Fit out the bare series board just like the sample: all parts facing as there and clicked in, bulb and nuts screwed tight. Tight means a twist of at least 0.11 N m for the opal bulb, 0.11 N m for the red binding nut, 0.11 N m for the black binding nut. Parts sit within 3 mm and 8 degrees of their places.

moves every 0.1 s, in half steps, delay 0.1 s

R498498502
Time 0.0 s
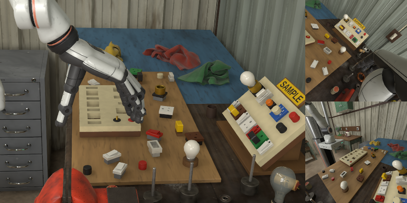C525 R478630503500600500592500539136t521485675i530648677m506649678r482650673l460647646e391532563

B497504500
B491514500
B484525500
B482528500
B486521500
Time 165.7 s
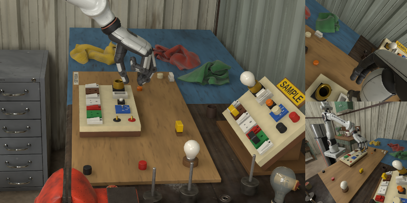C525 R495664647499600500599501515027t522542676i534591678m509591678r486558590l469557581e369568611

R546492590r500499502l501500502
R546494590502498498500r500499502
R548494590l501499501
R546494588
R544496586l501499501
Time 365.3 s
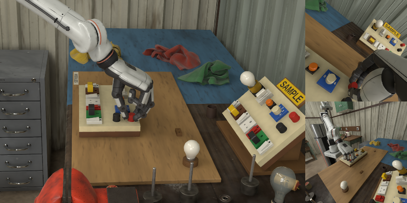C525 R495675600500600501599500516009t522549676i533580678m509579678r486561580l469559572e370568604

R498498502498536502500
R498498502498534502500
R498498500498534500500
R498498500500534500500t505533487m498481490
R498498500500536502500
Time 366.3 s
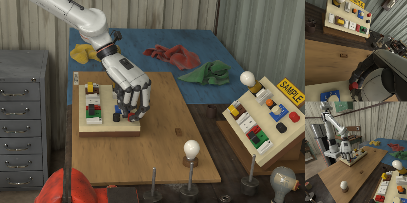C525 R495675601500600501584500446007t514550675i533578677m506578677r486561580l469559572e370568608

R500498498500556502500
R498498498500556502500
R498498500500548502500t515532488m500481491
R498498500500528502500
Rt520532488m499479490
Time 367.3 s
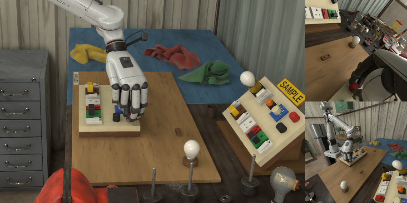C525 R495675601501600500546500411006t511550675i534576677m507580678r486561580l469559572e381571612

Rt500498500i499501500m500501500
Rt501498500i499502500m500501500
Rt501498499i499502499m500501499
Rt504493501i500509500m500507499r500499502l500499502
Rt506494501i500511500m501509499r500500505l501496504
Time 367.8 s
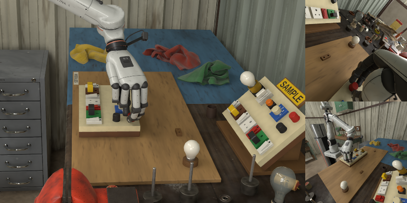C525 R495675601500600500546500411014t511547674i533581677m507584678r486561580l469559572e381571612

Rt507497502i500511501m501506500r500498505l500499506
Rt506500501i500504501m501502500r500497509l501499504
Rt504501501i500499501m501499500l500501505
Rr500499507
R498500498t501500500r500500503l500500502
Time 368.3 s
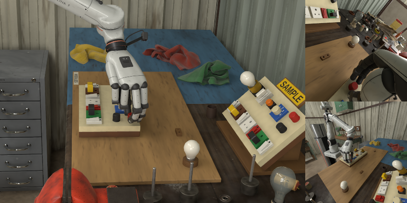C525 R495675601500600501545500411027t520543676i533591678m509591678r486557591l469557580e381571612

Rt501500500r500500502l500500502
R498498500
Rl501499502
R498492500
R498472500
R504454496500494500500l501499501
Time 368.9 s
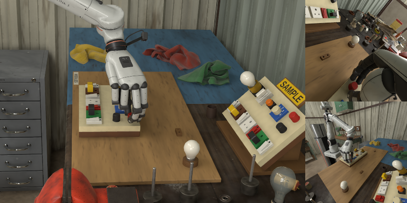C525 R495675601500600501545500411026t521543677i533590678m509590678r486557593l469556584e381571612

R518446482500482500500
R534452464500470500500
R550456448500462500500
R560464438500456500500
R568470430500452500500
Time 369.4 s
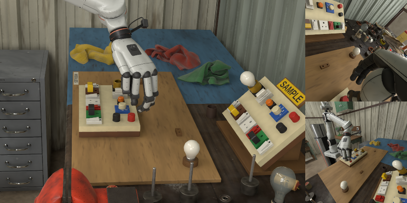C525 R502662594500600500563501422026t521543677i533590678m509590678r486557594l470555584e378570609

R570472426500452498500
R568478426502454496500
R564482428502458494500
R564486432500460494500
R562490438500460496500
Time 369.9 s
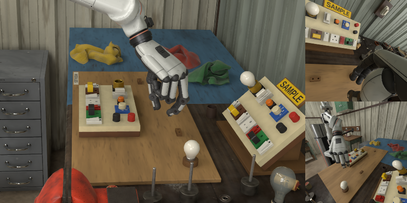C525 R520656575498600501590502457026t521543677i533590678m509590678r486557594l470555584e389574601

R560496440500460496500
R554502444502464496500
R546506452502470496500
R532510466502478496500
R514506484
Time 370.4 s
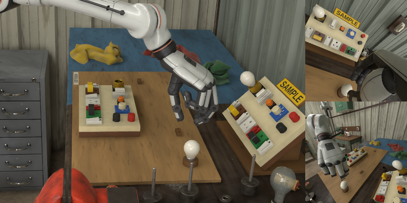C525 R536655559498600500600502491026t521543677i533590678m509590678r486557594l470555584e405585590

R502502496
hold
hold
hold
Rt500499500i500501500m500501500
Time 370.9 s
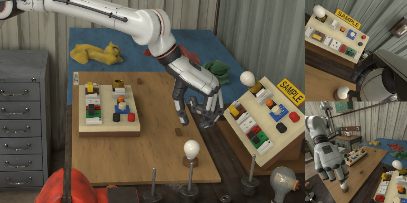C525 R538656557500600501600500495026t521543677i533590678m509590678r486557594l470555584e408588588

R496500502t500494500i500507500m500507500
Rt500488500i500512500m500512500
R498502500t500485500i500515500m500515500
R500520500
R500540500
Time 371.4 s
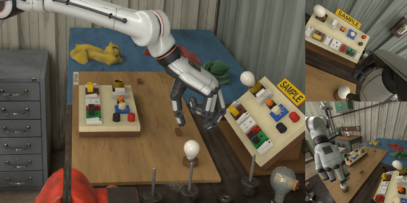C525 R538657557500600501600500495049t521531677i533602678m509602678r486557594l470555584e407588588

R500552502
R498552500
R498546500
R498534500
R496526500
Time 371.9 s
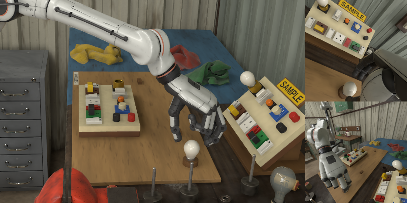C525 R539670557499600501600501495060t521526677i533607678m509607678r486557594l470555584e409589587

R496520502
R496510500
hold
R498498500
hold
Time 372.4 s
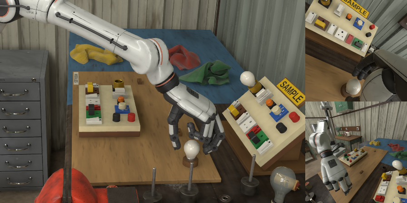C525 R539675557500600501600500495060t521526677i533607678m509607678r486557594l470555584e410590587

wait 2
Rt501507500i500494500m500495500
R496496502
Rt500506500i500494500m500495500
Rt500504500i500494500m500495500
R498496500t500503500i500494500
Rt500504500i500494500m500495500
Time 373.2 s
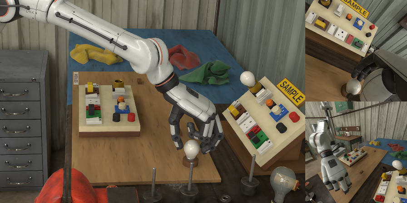C525 R538675557500600501600500495045t521533677i533599678m509601678r486557594l470555584e409590587

Rt500504500i500494500m500495500
R496496500t500499500i500499499
R496490500t500501500i500497499m500501500
R496482500t500508498i500495499m500499499r500500499l500500499
R498476500t501514497i499493499m500496498r500500496l500500496
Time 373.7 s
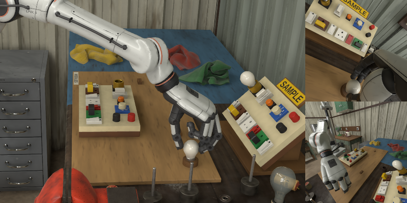C525 R538675557500600501600500495039t521534677i534594678m509596678r486557594l470555584e409589587

R498474502t501516496i499492498m500493498l501500496
R498474500t500506499i499497499m500496499r500500496l501501496
R496476502500498500500t499497501m500498500r500500496l501501496
R490474514500488500500t500496502i500500501r500500496
R484472528500478500500t500500501r499501496l500501497
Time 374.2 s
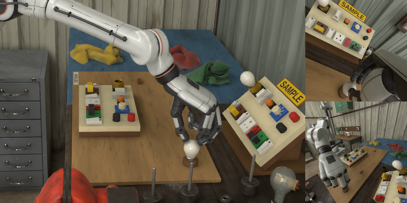C525 R538669557500600501600500495021t522546675i533587677m509591676r486557588l470556579e408588587

R474470542500470500500t500500501i501499501m500498501r499500507l500499507
R464472554500466500500t500502501i501497501
R458470568500458500500t500502501i501496500m500497501r500500507
R456474580502452502500t500504501i500495500m500496501
R452476588502446502500t500505500i500494500m500496500
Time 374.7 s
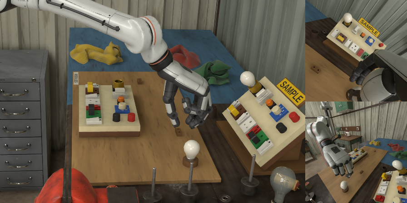C525 R531662569500600499597500524019t522546677i534584678m509589678r486557593l470555584e403584590

R450478590502444502500t499506500m500495500
R446480594502442502500t499506500i500494500m500495500
R448484594502442502500t500505500i500494500m500495500
R448486596504442504500t500506500m500495500
R448488594504444504500t500506500m500495500
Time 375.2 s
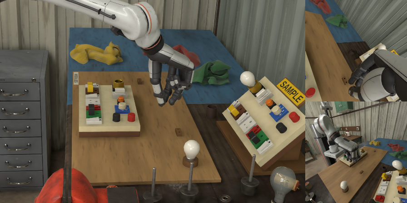C525 R518656594501600498571500570003t521554677i534576679m509581678r486557594l470555585e398580595

R444488594502444504500m500495500
R440490598502442504500t500502499i499499499m500499499
R440492596502442504500t501506498i499497499m500498499r500500499l500500499
R440496596502442504500t501510496i499495498m500496498r500501496l500501497
R440496596502444504500t502516494i498492497m499493497r500500496l501500496
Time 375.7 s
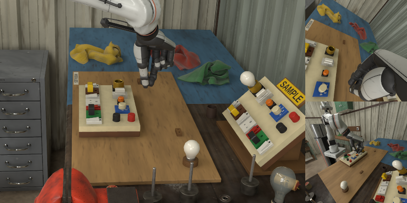C525 R504654620501600499525501597000t521559677i534573678m509576677r486557594l470555584e397578601

R440496596502444504500r500500496l501501496
R442500596500442504500t502514495r500500496l501501496
R446504596500444504500r500500496l501501497
R450506588500448506500m500495498r500501496l500501497
R456506576500454504500r500501496l500501497
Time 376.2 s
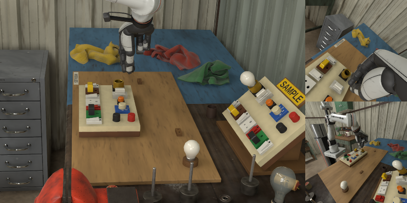C525 R489654646502600499472501596000t521562676i534573678m508574677r486557587l470557578e399579610

R466508558502464504500r500501496l500501497
R476508540502474504500r499501496l500501497
R488506520r499501497l500501497
R494502504500496502500r499502498l500501498
hold
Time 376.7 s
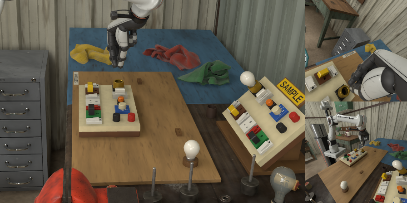C525 R481655660501600499445501584000t521562676i534573678m509574677r486559581l469559573e402581616

Rr500502499
hold
hold
R500498500
hold
hold
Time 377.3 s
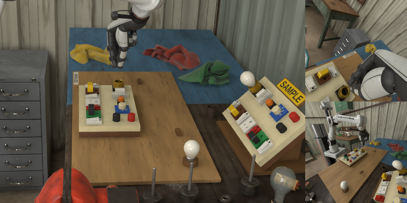C525 R481656659500600499445500583000t521562676i534573678m509574677r486561580l469559572e402582616

R498500498
hold
hold
R516496470500514500500t502509496i499497498m500499498r500500501l500500501
R534496440500526500500t501491500i501509500m500512501r500499502l501499502
R544496422502532500500t501477501i501524501m501528502r500497509l501497506
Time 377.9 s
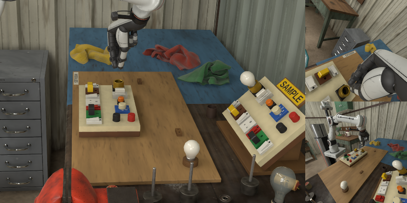C525 R482656657500600499448501585000t521562676i534573678m509574677r486561580l469559572e403582615

R546498418500536498500t501469502i501527501m500522501r500498507l501497510
R550498412500538498500t499473501i499519500m500520500r500499505l501498508
R550496410500540498500i499513500r500500503l501499505
R552496408498540498500i499507500r500500503
R554494408498540498500t500498500r500500503l500500502
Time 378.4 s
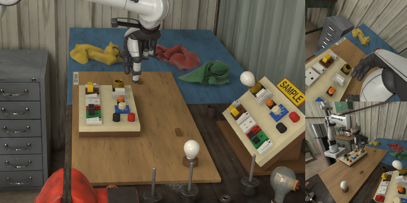C525 R496655635499600500480500598055t521528677i534603678m509606678r486558589l470556583e405583606

R554492408500540498500r500500503
R552490408500540496500
R550492406498540496500r500499502
R546494408498540496500
R546498408498540498500
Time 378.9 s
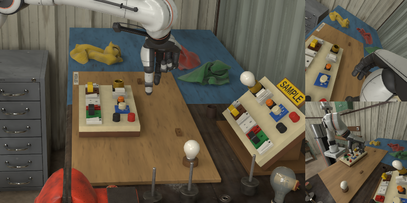C525 R510654610498600501518500598060t521526677i533607678m509607678r486558593l469556585e409587596

R548496408498542498500
R550498406498542496500
R552496402496540496500
R552498404496540496500
R554500408498540496500
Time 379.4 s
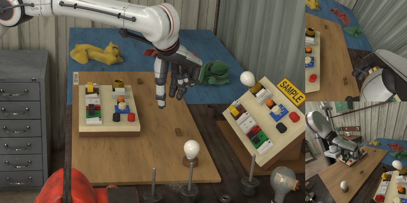C525 R524653584498600501554500584060t521526677i533607678m509607678r486557594l469556585e413593586

R554502410498540496500
R550508414498538498500
R540510430498532498500
R530510444496526496500
R516504468496514496500
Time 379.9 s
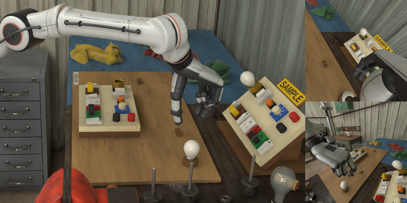C525 R537656561498600501580501560060t521526677i533607678m509607678r486557594l469556585e421607577

R504500490
hold
hold
hold
hold
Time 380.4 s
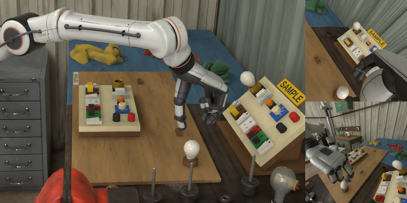C525 R539657556499600500583501555060t521526677i533607678m509607678r486557594l469556585e422608576

hold
R498496502
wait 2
R498498502
hold
R498510502
R498532502
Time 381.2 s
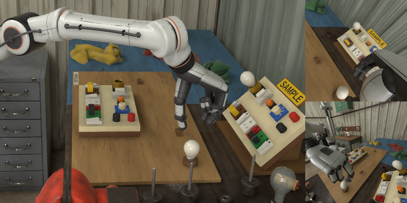C525 R539656557499600500583501555060t521526677i533607678m509607678r486557594l469556585e422608576

R496550502
R496556502
R496548502
R496538502
R496530500
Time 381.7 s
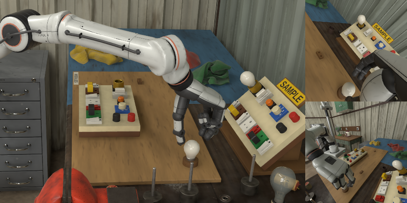C525 R539669557499600500583501555060t521526677i533607678m509607678r486557594l469556585e420606577

R496524500
R496516500
R498506502
hold
hold
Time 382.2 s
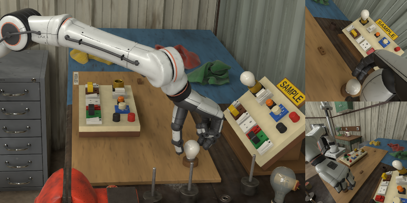C525 R539675557499600500583501555060t521526677i533607678m509607678r486557594l469556585e420605577

hold
Rt500505500i500494500m500495500
hold
Rt500505500i500494500m500495500
Rt500504500i500493500m500495500
Rt500504500i500494500m500495500
Rt500504500i500493500m500495500
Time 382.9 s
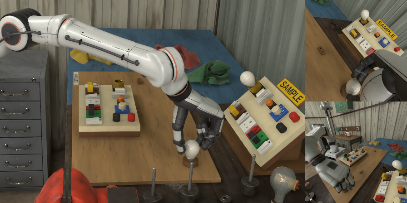C525 R539675557499600500583501555047t521532677i533599678m509601678r486557594l469556585e420606577

Rt500505500i500493500m500495500
Rt500500499i500498500m500495500
Ri500499499m500495500
R496498502t500503500i500496499m500499500
Rt501509499i499493499m500499499r500500499l501500499
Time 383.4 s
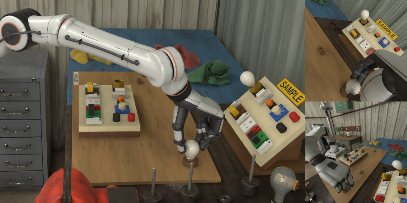C525 R539675557499600500583501555039t521533676i534594679m509594678r486557594l469556585e420606577

R496498500t501514498i499492498m500497498r500500496l501501496
Rm500496498
R498498500t501513497i499492498m500495498r500500496l501501496
R498494500r500500496l501501497
R498486500t501514497r500500496l501501497
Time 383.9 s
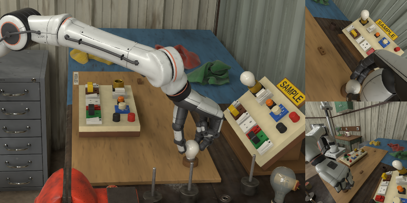C525 R539675557499600500583501555037t521535677i534592678m509593677r486557589l470557581e420605577

R498478500i499491498r500501496l500500497
R498472500r500501496l500500497
R496472502r500501496l500501497
R496474502t502514497r499501496l500501497
R498480502t502515497l500501497
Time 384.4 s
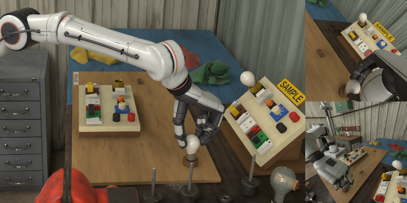C525 R539670557499600500583501555036t521535676i535592679m509593677r487558583l470558575e420605577

Rm500495498r499502498l500501498
Ri498490497m500494498
hold
Rt503516497r500502499
R492490508500496500500
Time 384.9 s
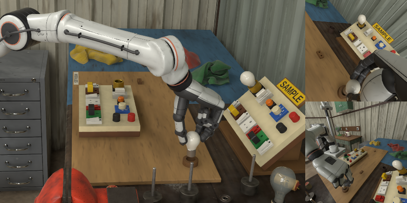C525 R539668557499600500583501555036t521535677i534592678m509593677r486560580l469559573e420605577

R484480522500488500500t503517496
R476470538500480500500
R470468552500476500500
R464470564500472500500
R456472574502468500500
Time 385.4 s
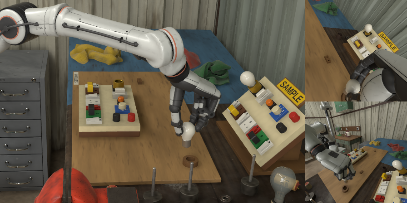C525 R535663564500600500575500566036t521535677i534592678m509593677r486561579l469559572e418601579

R450474582502464502500
R446476590500460502500
R444478594500460502500
R444480596502460502500
R446482596502460504500
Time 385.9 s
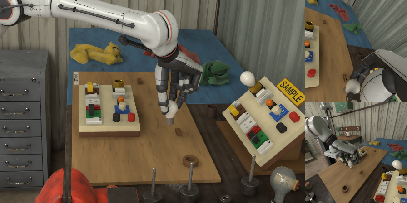C525 R522657587501600499549500587036t521535677i534592678m509593677r486561579l469559572e411591588

R446484596502460504500
R446486596502458504500
R446488594502458502500
R446490592500460502500
R446488590500460504500
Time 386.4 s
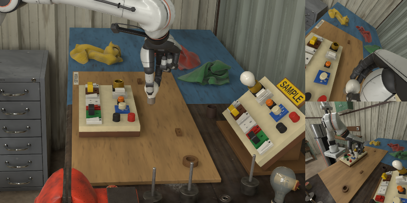C525 R508654613501600499512501599036t521535677i534592678m509593677r486561579l469559572e406585597

R446492592502460504500
R444496592502460504500
R444498594502460504500
R446498596500460502500
R450500592500462502500
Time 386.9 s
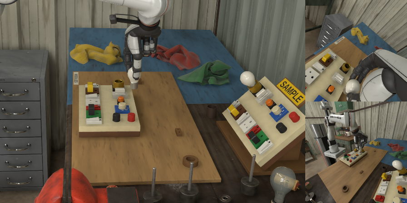C525 R494653638501600499474501597036t522535677i534592678m509593677r486561579l469559572e403582607

R452504584502464502500
R460510566502470504500
R468512550502478504500
R482510528500488502500
hold
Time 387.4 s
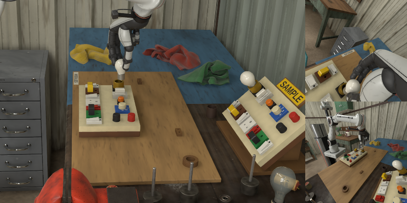C525 R482655658500600499447501585036t522535677i534592678m509593677r486561579l469559572e403582616

hold
R498498498502500500500
R498498500
R498500500
R496504498
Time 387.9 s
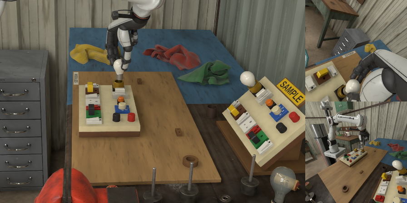C525 R482655660500600500445500584036t522535677i534592678m509593677r486561579l469559572e403582616

R494506498
R496506498
R498508498
R498508500
R498508500
